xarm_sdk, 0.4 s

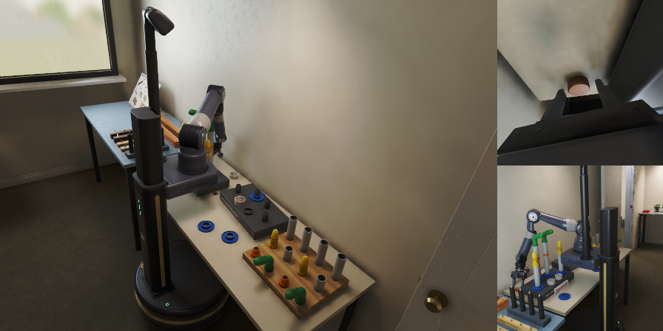R 396 405 23, -13 45 -89, -97 -26 1, 59. Base. Camera -613 -1268 1085, 55 67 -49, 80 -60 8
arm.set_servo_cartesian([395.6, 405.0, 23.1, 179.5, 27.6, -75.3])
arm.set_gripper_position(456)
base.move(0.0, 0.0, 0.0)

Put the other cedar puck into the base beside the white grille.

arm.set_servo_cartesian([396.0, 404.7, 23.3, 179.5, 27.6, -75.3])
arm.set_gripper_position(224)
